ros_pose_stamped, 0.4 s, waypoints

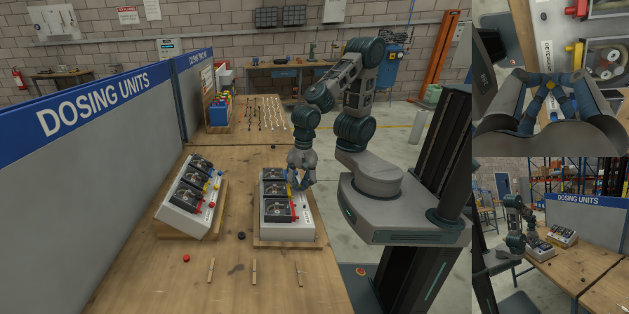R 317 -25 99, 0 0 -100, 64 -77 0, 14, tips 0 -16 156, 16 0 158, 0 17 157, -16 0 158. Base. Camera 473 723 612, 9 -88 -46, -100 -8 -5
pose: {position: {x: 0.3167, y: -0.0251, z: 0.0986}, orientation: {x: 0.940, y: 0.342, z: -0.002, w: 0.000}}
gripper: {position: 0.0139}
thumb: {thumb_x: 0.0000, thumb_y: -0.0159, thumb_z: 0.1564}
index: {index_x: 0.0163, index_y: 0.0000, index_z: 0.1576}
middle: {middle_x: 0.0000, middle_y: 0.0171, middle_z: 0.1571}
ring: {ring_x: -0.0164, ring_y: 0.0000, ring_z: 0.1580}
base: {forward: 0.0000, left: 0.0000, turn_left: 0.000}

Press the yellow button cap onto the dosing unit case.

pose: {position: {x: 0.3168, y: -0.0252, z: 0.0911}, orientation: {x: 0.940, y: 0.342, z: 0.004, w: 0.000}}
gripper: {position: 0.0001}
thumb: {thumb_x: 0.0000, thumb_y: -0.0004, thumb_z: 0.1479}
index: {index_x: -0.0122, index_y: 0.0000, index_z: 0.1403}
middle: {middle_x: 0.0000, middle_y: -0.0096, middle_z: 0.1403}
ring: {ring_x: 0.0131, ring_y: 0.0000, ring_z: 0.1395}
